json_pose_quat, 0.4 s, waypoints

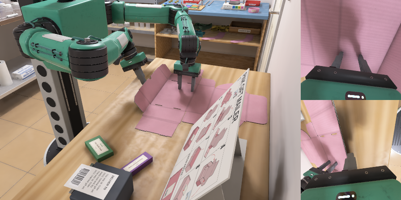R 434 -37 63, 43 1 -90, -90 -2 -43, 0. L 604 60 15, 0 0 -100, -100 -1 0, 49. Base. Camera 858 -883 567, -36 76 -54, 91 41 -3
{"right": {"position": [0.434, -0.037, 0.063], "rotation": [0.160, -0.699, 0.680, -0.155], "gripper": 0.000}, "left": {"position": [0.604, 0.060, 0.015], "rotation": [0.002, -0.709, 0.705, 0.000], "gripper": 0.049}, "base": [0.000, 0.000, 0.000]}

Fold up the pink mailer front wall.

{"right": {"position": [0.496, -0.035, 0.063], "rotation": [0.185, -0.692, 0.674, -0.177]}, "left": {"position": [0.602, 0.059, 0.010], "rotation": [0.002, -0.709, 0.705, 0.001], "gripper": 0.050}}
